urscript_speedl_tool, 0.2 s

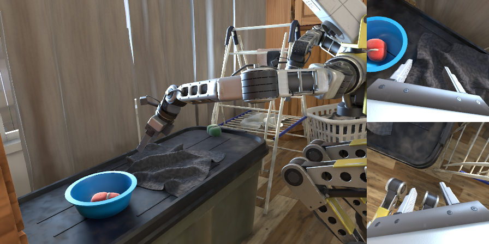R 427 282 1264, -26 97 2, 9 0 100, 59. L -151 344 955, -58 80 17, 31 3 95, 78. Camera 917, -2 28 96, 100 7 0

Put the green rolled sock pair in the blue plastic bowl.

speedl(in_tool([0.000, 0.000, 0.000, 0.00, 0.00, 0.00]), a=5) # right
rq_move(118) # right
speedl(in_tool([-0.056, 0.226, -0.029, -0.24, -0.06, 0.38]), a=5) # left
rq_move(75) # left
